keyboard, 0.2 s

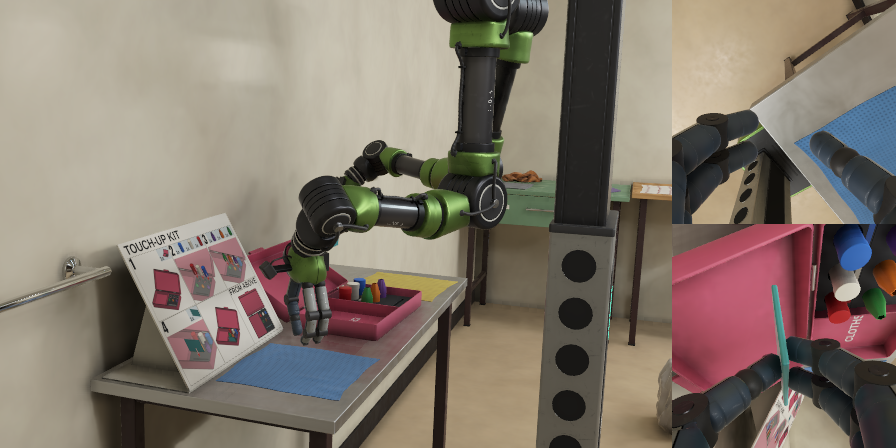R 6 382 2138, -23 81 -54, 92 0 -40, 0, tips 0 -8 144, 12 8 146, -12 7 147. L -45 416 1332, 0 100 0, -49 0 87, 34, tips 0 26 146, 12 -25 147, -12 -25 147. Base. Camera 1418, 0 17 99, 100 -2 0

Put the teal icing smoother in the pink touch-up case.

R> r1 s1 L> s1 x1 B -27 49 0.1
